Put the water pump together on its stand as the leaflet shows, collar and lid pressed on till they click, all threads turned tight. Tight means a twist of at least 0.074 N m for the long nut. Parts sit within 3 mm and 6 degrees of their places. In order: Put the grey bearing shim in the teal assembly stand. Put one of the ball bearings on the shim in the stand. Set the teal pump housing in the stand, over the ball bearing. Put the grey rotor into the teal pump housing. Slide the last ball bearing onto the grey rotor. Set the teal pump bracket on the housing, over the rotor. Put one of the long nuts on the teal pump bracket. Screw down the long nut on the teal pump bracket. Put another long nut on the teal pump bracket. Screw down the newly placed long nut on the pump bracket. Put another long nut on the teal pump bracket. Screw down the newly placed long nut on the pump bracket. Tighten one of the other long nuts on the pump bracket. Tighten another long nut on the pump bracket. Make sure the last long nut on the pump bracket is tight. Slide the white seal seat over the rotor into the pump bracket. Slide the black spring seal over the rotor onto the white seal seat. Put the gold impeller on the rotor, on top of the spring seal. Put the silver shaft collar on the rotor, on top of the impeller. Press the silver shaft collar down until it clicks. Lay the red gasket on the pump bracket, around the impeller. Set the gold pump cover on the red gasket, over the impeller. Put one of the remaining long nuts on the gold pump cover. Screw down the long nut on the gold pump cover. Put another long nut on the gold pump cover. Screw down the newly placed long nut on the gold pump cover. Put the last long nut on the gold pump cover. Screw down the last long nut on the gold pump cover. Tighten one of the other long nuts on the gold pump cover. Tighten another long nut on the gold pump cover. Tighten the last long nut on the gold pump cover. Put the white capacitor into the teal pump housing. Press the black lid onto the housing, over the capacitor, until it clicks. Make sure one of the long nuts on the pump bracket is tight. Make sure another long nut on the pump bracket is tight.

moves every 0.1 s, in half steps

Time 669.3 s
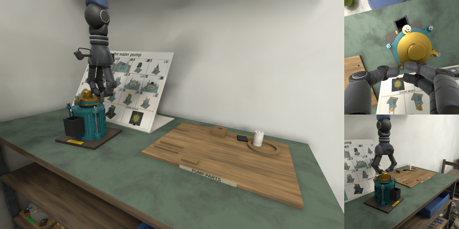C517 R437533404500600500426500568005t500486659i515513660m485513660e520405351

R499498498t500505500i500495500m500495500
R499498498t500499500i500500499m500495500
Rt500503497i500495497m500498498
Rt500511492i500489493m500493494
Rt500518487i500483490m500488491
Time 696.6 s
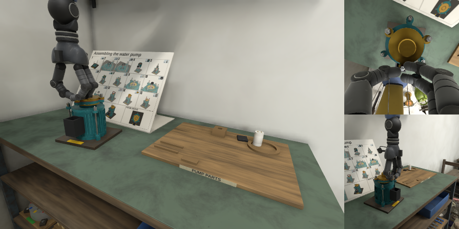C517 R419533386499600500598501482000t500488659i515513661m485507658e506388361

Rt500514490i500485492m500492495
R499498498500504500500t500511493i500486494m500498500
R496498499500524500500t500509494i500488494m500501501
R494498498500544500500e502514499
R494498500500552500500t500511492i500486493m500499499
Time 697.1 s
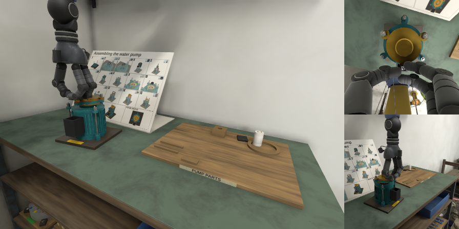C517 R419532386499600500594500466000t500488659i515513661m485502656e506389361

R494498500500554500500t500513491i500485492m500497498
R494498500500554500500t500515490i500483491m500495498
R494498500500554500500t500517488i500481490m500494497
R496498501500554500500t500519486i500479488m500493495e502514499
R496498501501550498500t500520485m500493495
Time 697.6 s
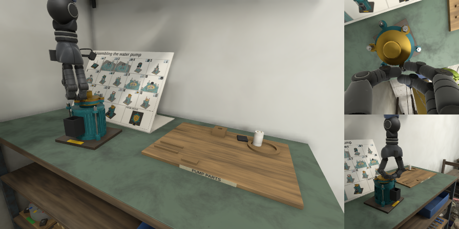C517 R418532387499600500565500424000t500489659i515514661m485501656e507393360

R496498499501530498500t500521485i500477487m500492495
Rt500516489i500482491m500494496
Rt500506497i500493498m500498499
Rt500499500i500501500m500501500
R497498497500496500500t500497500i500502500m500502500
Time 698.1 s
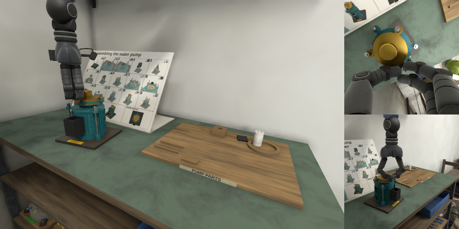C517 R418532387500600500554500416000t500488659i515514662m485501656e507394360

R497496497500488500500t500496500i500504500m500504500
R499494496500456500500t500495500i500505500m500505500
R502496494500422500500t500497499i500502499m500509502
R504496495500406500500i500498499m500509503e498476499
R504496495500404500500i500497499m500507503
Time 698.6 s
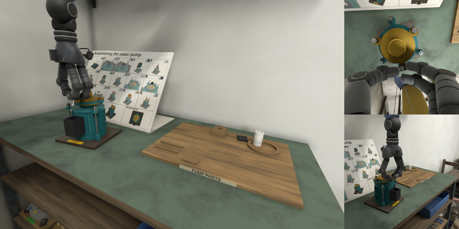C517 R419532386500600500588500453008t500483659i515517661m485510658e506390361

R503496497499404502500m500504502e494472500
R505498497500406500500m500503501
R504496499500424500500
R501498498500460500500
hold
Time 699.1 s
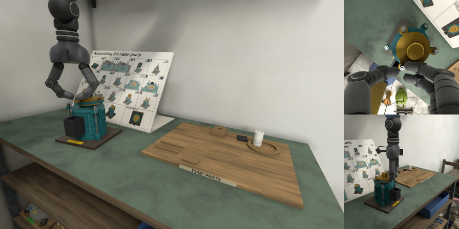C517 R420532386500600500598500522009t500483658i515515661m485515660e504384361

hold
R497500497500522500500
R495502496500540500500t500504500i500495499m500496500
R495500496500530500500t500505500i500494499
R497498497t500505500m500495500
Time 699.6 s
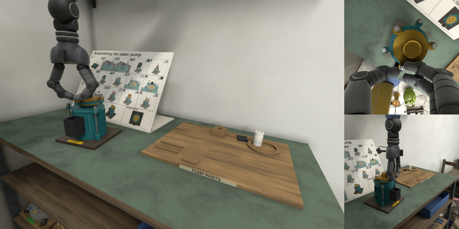C517 R420532386500600500600500504004t500486658i515513660m485512660e505386361

Rt500504500i500500499m500495500
Rt500499500m500495500
Rt500506495i500492496m500496497
Rt500513490i500485492m500491493
Rt500516489i500483491m500490493
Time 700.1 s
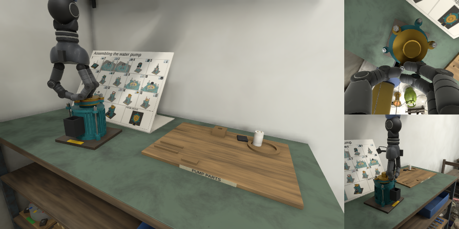C517 R420533386500600500600500503000t500488658i515513660m485505657e505386361

R498498499500504500500
R496498499500524500500t500518488i500481490m500494497e500504500
R496498499500544500500t500519486i500479488m500493496
R496498501500554500500t500519486i500478488
R496498499500556500500t500520486i500477487m500492495
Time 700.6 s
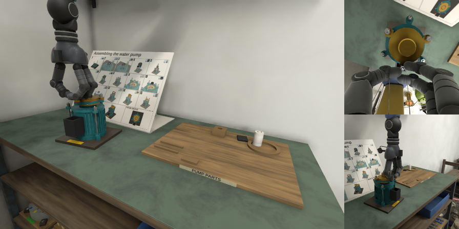C517 R419532386500600500597500476000t500489658i515514661m485501655e506388361

R496498501500556500500
R496500501500556500500
R496500501500556500500e502516499
R496500501500552500500
R498500499500532500500
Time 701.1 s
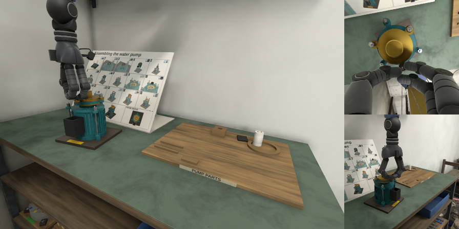C517 R418532387500600500573500432000t500489659i515514661m485501656e507392360

Rt500516489i500482490m500493496
R499500498500500500500t500506497i500493498m500498499
R499500498500496500500t500499500i500501500m500501500
R499498498t500498500i500502500m500502500
R499496498500494500500t500496500i500504500m500504500
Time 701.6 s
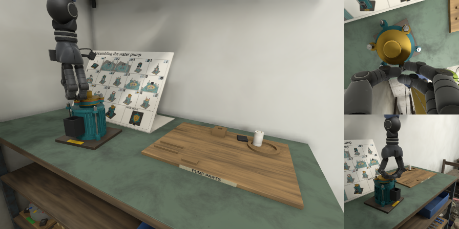C517 R418532387499600500571500429000t500487659i515514661m485502656e507392360

R499496498500480500500t500496500i500505500m500505500
R499496498501468498500t500496499i500501499m500510502
R499496498501476498500t500498500i500498499m500509503
Rm500507503
Rm500504502
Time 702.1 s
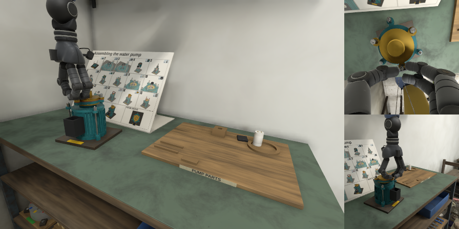C517 R419532386500600500582500442009t500483659i515516661m485512659e507391361

hold
R499498498500494500500t500501500
R499498498500460500500
R501498496500424500500e493480502
R501496496500406500500
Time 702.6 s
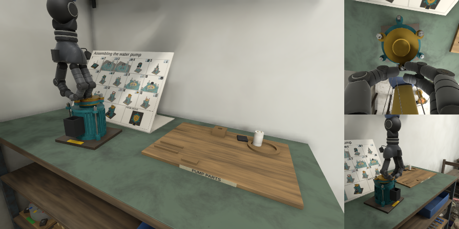C517 R419532386500600500595500468008t500484659i515515661m485514660e506388361

R504496495500404500500
R503496497500422500500e498478499
R502498499500460500500
R498498499
hold
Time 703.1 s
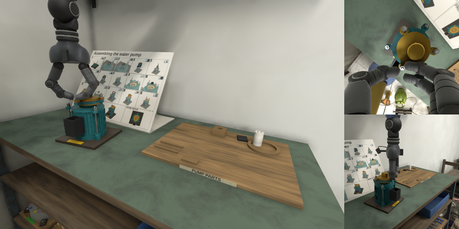C517 R420532386500600500598500522008t500484659i515515661m485514660e504384361

R499498498500500500500
hold
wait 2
R496498499
R496500499t500505500i500495500m500496501
hold
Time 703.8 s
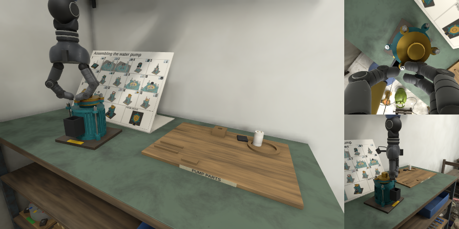C517 R420532386500600500598500522006t500485659i515514661m485514660e504384361

Rt500505500i500499500m500495500
Rt500500499i500498499m500499500
Rt500507495i500492495m500495496
Rt500513490i500487492m500490493
R498498499500504500500t500514491i500486492m500490494
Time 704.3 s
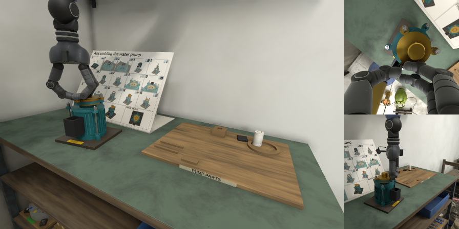C517 R420532386500600500598500522000t500489658i515514661m485503656e504384361

R496498499500524500500t500511493i500487493m500495498
R494498498500544500500t500510494i500487494m500499501
R494498498500554500500
R494498498500556500500t500509494i500488494m500501500e509514497
R494498498500556500500i500487493m500499499
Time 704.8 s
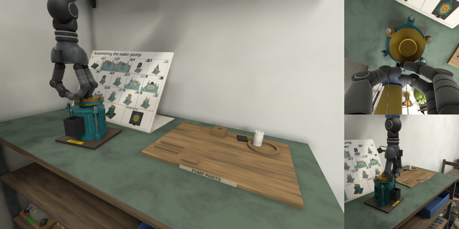C517 R419532386500600500598500479000t500489659i515514661m485503656e506387361

R494498500500556500500t500512492i500485492m500498498
R494498500500556500500t500514491i500484491m500496498
R496498499500552500500t500513491
R496498499500530500500
Rt500511492i500487493
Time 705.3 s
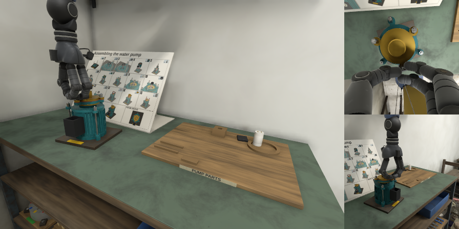C517 R418532387499600500582500443000t500489659i515514661m485502656e507391360

Rt500504498i500495498m500499500
R499498498500498500500t500499500i500501500m500501500
R499496498500496500500t500498500i500502500m500503500
R499494498500494500500t500496500i500504500m500504500
R499494498500480500500t500496500i500505500m500505500
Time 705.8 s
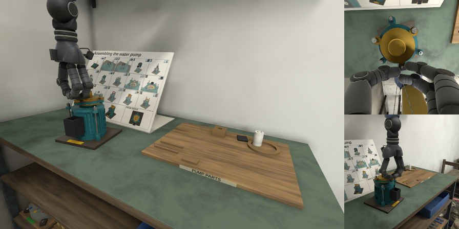C517 R419532386499600500585500447003t500486659i515517661m485505656e507391360

R499496498500468500500i500502500m500506501e493486502
R496498499501478498500i500498499m500507502
R496498499501492498500m500506503
R499498498500498500500m500505503
hold
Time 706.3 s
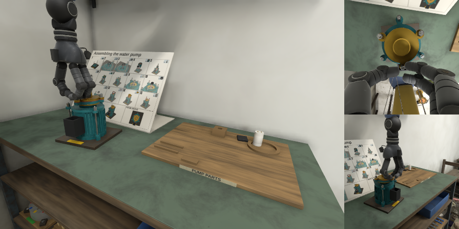C517 R419532386500600500591500459008t500484659i515516661m485514659e506389361

hold
hold
hold
R496500499500510500500
R496502499500518500500t500505499i500495499m500496500
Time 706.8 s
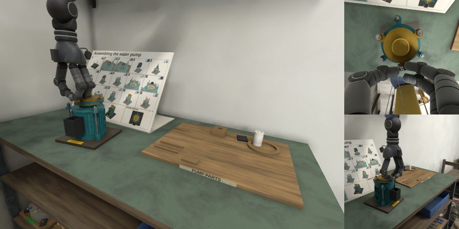C517 R419532386500600500589500455009t500484659i515516661m485514660e506389361

R497502497500514500500i500494499
Rt500505500i500498500m500495500
R496498499t500499500i500501499m500495500
Rt500502498i500496498m500498499
Rt500510493i500489494m500493495
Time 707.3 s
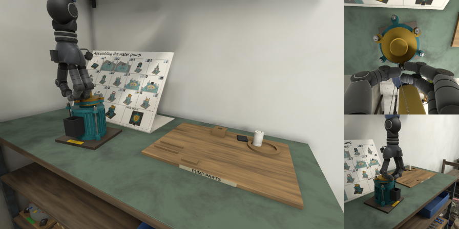C517 R419533386499600500587500451000t500488658i515514660m485508659e507390361

Rt500517489i500484491m500489492
Rt500517488i500483490m500489493
R498498499500504500500t500517488i500481490
R496498499500524500500t500517488i500480490m500493497
R496498501500548500500
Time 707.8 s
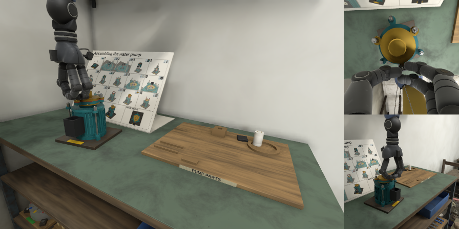C517 R418532387499600500581500441000t500489658i515514661m485501656e507391361

R496498501500558500500t500519486i500478488m500492495
R496498501501562498500
R497498503501562498500t500520486i500477487m500491495e502518499
R497498503500556500500
R499498502500534500500
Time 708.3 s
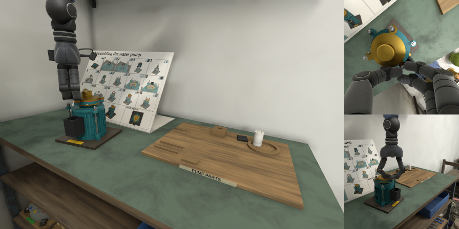C517 R417533387499600500539500408000t500491658i515513661m485500656e508396360

R500498500t500515490i500482491m500493496
R502498501t500504497i500494497m500498498
R501498502501496498500t500498501i500502501m500501500
R503496503t500497500i500504500m500502500
R501494502500488500500t500495500i500504500m500503500
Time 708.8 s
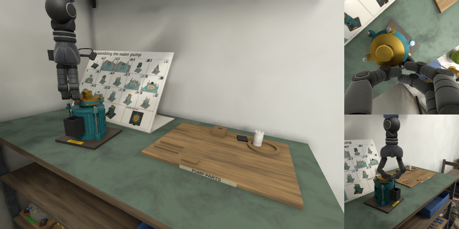C517 R418532387500600500539500408000t500488659i515516661m485502656e508396360

R503494497500456500500t500495500i500504500m500504500
R502496494500422500500t500496500i500503499m500510502e498474501
R500496492500404500500i500500499m500510503
R500498494500402500500i500497499
R504498495500404500500m500504501e498476499
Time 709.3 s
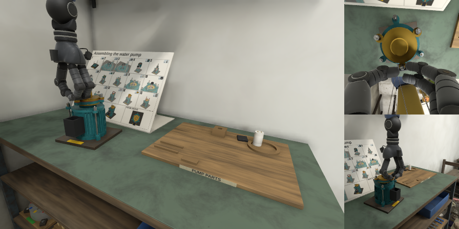C517 R419532386500600500592500461008t500484658i515517660m485513659e506390361

R505496497500404500500m500502501
R506498495500422500500
R501498498500460500500m500501501
R499496498
hold
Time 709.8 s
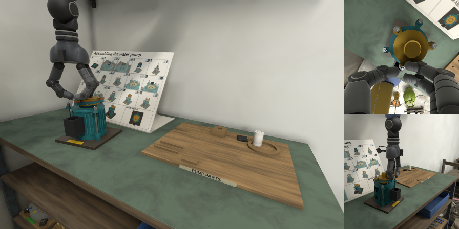C517 R420532386500600500600500505009t500484658i515515660m485515660e505386361

R497498497500500500500
hold
hold
R496498501500538500500e502510499
R494498500500576500500
R492498500500590500500
